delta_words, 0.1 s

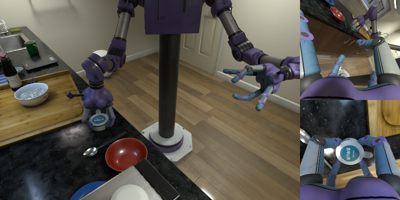R -248 613 693, -10 99 -8, 50 12 86, 78, tips 0 -47 179, 47 0 179, 0 50 179, -50 1 179. L 353 455 709, -96 27 -11, -27 -96 -3, 60, tips 0 40 179, 144 0 160, 0 -39 179, -144 0 159. Camera 644, -1 58 81, 100 2 0

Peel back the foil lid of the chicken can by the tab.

R right 0 tipaway 0 close 15t500529488i461500481m501459482r541499482 Lt500500500i502500498m500500500r498500498
